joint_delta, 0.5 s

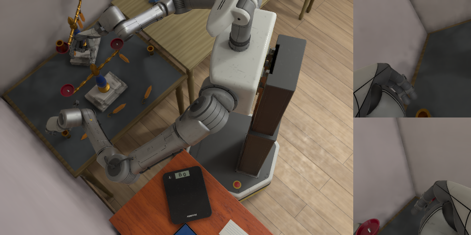R joints 47 26 -45 104 30 -59 89, 705 52 319, 5 73 -68, 100 -6 1, 43, tips 12 10 134, 16 91 136, 7 47 80, -11 43 71. L joints 44 46 -60 80 30 -55 67, 758 314 96, 0 -3 -100, -98 -20 0, 44, tips 14 -20 134, 24 -81 136, 7 -81 136, -11 -82 132. Torso joints 810. Base. Camera -29 705 1702, 17 -34 -92, -95 -31 -7

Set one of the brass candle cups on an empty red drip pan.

R384600590621511519524476t503516500i500484499m500499500r500500500 L506493493485495497493499t500499500i500500500 B500500500
